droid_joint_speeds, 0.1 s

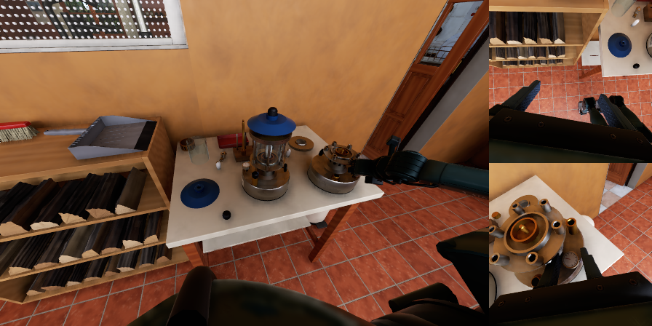R joints 79 97 -98 118 -142 48 71, 437 -518 93, 64 -31 -70, -44 -90 0, 38. L joints 142 99 -102 130 -78 101 19, 320 379 292, 41 -11 -91, -26 -97 0, 110. Torso joints 354. Base. Camera 112 -20 492, 75 -18 -64, -23 -97 0

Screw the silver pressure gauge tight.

[-0.03, 0.12, 0.02, -0.07, 0.21, -0.35, -0.37, 0.65, 0.00, 0.00, 0.00, 0.00, 0.00, 0.00, 0.00, 0.00, 0.000, 0.000, 0.000, 0.00]
